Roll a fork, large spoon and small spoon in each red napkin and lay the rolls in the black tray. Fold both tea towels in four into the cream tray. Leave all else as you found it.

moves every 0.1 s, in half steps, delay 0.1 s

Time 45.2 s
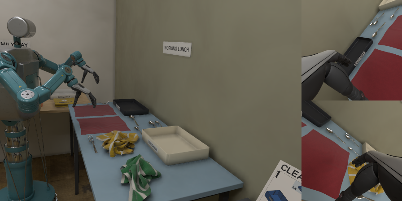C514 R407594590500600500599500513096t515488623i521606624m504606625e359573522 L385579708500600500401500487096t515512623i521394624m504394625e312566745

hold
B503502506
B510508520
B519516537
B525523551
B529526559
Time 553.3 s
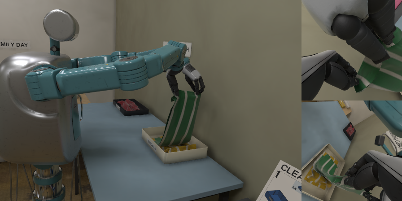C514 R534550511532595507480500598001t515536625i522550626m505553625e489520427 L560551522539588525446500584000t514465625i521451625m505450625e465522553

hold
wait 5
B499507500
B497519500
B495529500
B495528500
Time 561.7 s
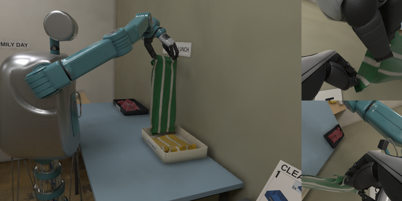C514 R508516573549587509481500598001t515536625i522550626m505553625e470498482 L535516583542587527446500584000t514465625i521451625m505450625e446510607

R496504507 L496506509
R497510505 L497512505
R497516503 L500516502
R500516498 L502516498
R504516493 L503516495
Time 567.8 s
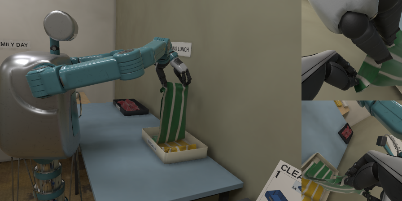C514 R523548537534594507481500598001t515536625i522550626m505553625e485517448 L550548549538589524446500584000t514465625i521451625m505450625e458523587

R509524479499498504500 L509524479498500500500
R509524479499500506500 L508524481
R509524479499500506500 L509524479500500502500
R508522483 L506522481
R507518485500498502500 L507518485
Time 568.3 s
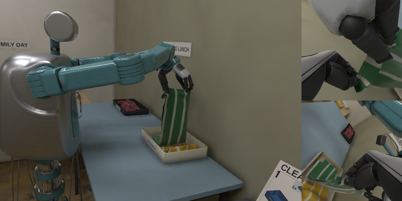C514 R524553533530595506481500598001t515536625i522550626m505553625e486519445 L551553544537590524446500584000t514465625i521451625m505450625e460525583

R504514489 L504514491
R504510493500500502500 L503512495
L501506496
L500502498
hold
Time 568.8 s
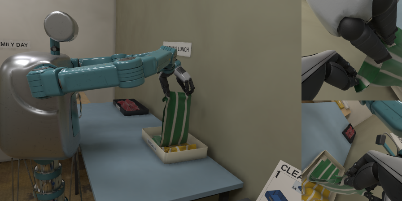C514 R525556531529596506480500598001t515536625i522550626m505553625e486521443 L552556542537590524446500584000t514465625i521451625m505450625e460527580

hold
B500499500
B502492500
B504480501
B506472502
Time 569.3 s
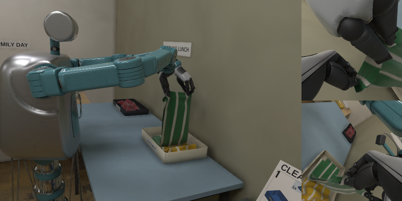C514 R526556529529596506480500598001t515536625i522550626m505553625e486521442 L553556540537590524446500584000t514465625i521451625m505450625e461527579

B506474501
R500500498 B503486500
hold
hold
hold
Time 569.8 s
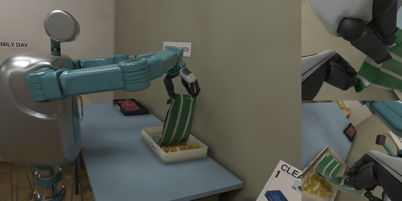C514 R530556521529596506480500598001t515536625i522550626m505553625e491521433 L557556532537590524446500584000t514465625i521451625m505450625e465527570

hold
hold
hold
hold
hold
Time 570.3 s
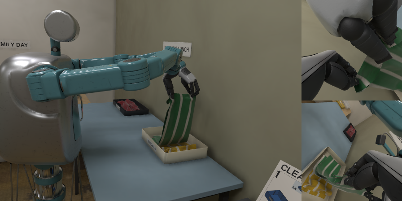C514 R530556521529596506480500598001t515536625i522550626m505553625e491521433 L557556532537590524446500584000t514465625i521451625m505450625e465527571

hold
hold
R500502498 L500502498
R501508494 L501506494
R502512490500500502500 L502512490
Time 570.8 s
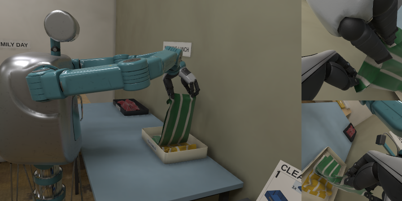C514 R530557521529596506480500598001t515536625i522550626m505553625e491521433 L557556532537590524446500584000t514465625i521451625m505450625e465527570

R505516489 L505516489
R505520489500500502500 L505520489500500502500
R505524487500500502500 L505524487
R505526487500500502500 L505526485498500502500
R505526487500500502500 L505528487
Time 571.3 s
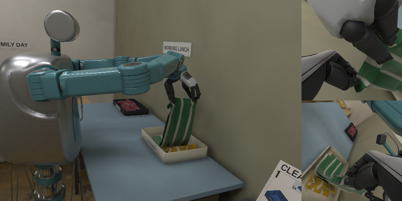C514 R531562518527596506480500598001t515536625i522550626m505553625e491524431 L558562528536590524446500584000t514465625i521451625m505450625e465529567

R505526489500500502500 L505528489
R503528488500500502500 L504528491500500502500e501504488
R502530490 L504528491e501502486
R504528491 L504526491498500502500
R504528493 L504530493
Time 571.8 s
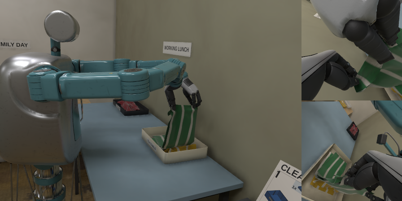C514 R532569515526597506480500598001t515536625i522550626m505553625e491529428 L559569526535591523446500584000t514465625i521451625m505450625e466531564

R501530494 L503530495
R500530498500500502500 L500530498500500502500
R500528500e500506500 L500528502
R500526502500500502500 L499526504500500502500
R499520504 L499522504500500502500
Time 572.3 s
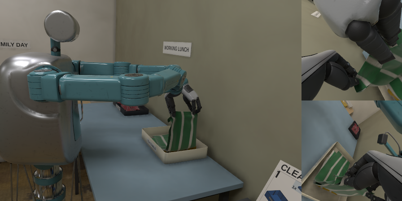C514 R532577514524597505480500598001t515536625i522550626m505553625e491532428 L559577525534592522446500584000t514465625i521451625m505450625e466536562

R499516504500500502500 L500516502
R500510502 L500512502
hold
hold
hold
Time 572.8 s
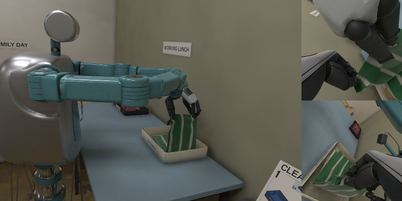C514 R532580514524597505480500598001t515536625i522550626m505553625e491534428 L559580525533592522446500584000t514465625i521451625m505450625e466537562

R500502500
hold
R499502504 L499500504
R496502507 L496502507498500502500
R495504515 L495506515
R493506521 L494508519
